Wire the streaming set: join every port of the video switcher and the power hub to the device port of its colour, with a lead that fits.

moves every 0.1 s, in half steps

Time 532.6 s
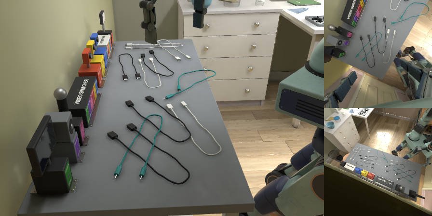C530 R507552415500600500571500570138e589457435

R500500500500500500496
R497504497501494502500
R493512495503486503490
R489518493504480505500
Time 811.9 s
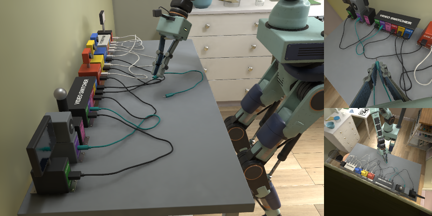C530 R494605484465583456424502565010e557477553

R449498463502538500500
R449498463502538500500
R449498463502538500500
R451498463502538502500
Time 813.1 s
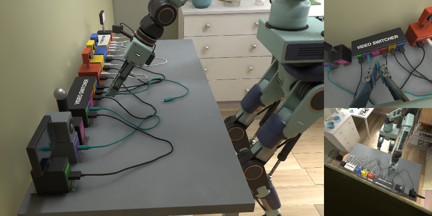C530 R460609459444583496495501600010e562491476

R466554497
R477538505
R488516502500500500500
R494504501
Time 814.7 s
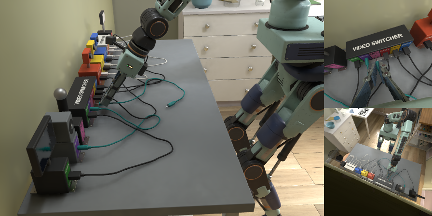C530 R454617459444583498497500600010e557499473

hold
hold
hold
hold
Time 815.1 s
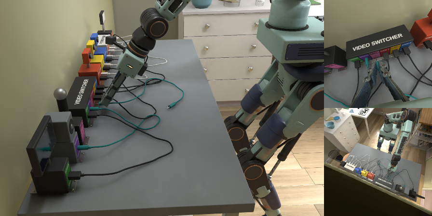C530 R454617459444583498497500600010e557499473

hold
hold
hold
hold
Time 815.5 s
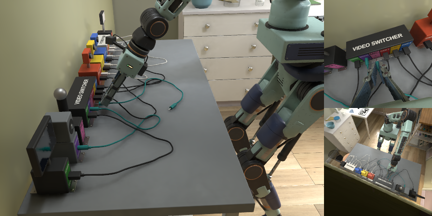C530 R454617459444583498497500600010e557499473

hold
hold
hold
hold
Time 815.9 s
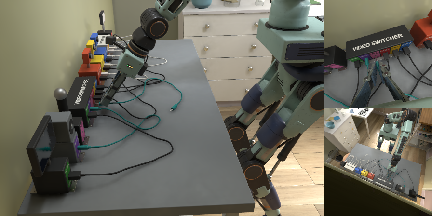C530 R454617459444583498497500600010e557499473

hold
hold
hold
hold
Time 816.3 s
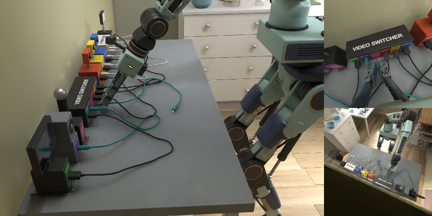C530 R454617459444583498497500600010e557499473

hold
hold
hold
hold
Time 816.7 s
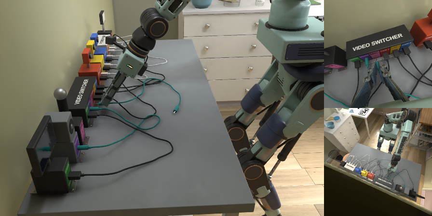C530 R454617459444583498497500600010e557499473

hold
hold
hold
hold
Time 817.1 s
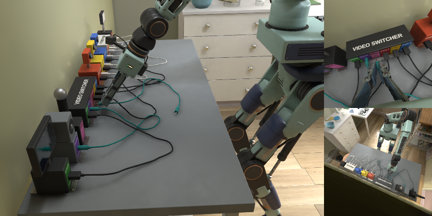C530 R454617459444583498497500600010e557499473

hold
hold
hold
hold
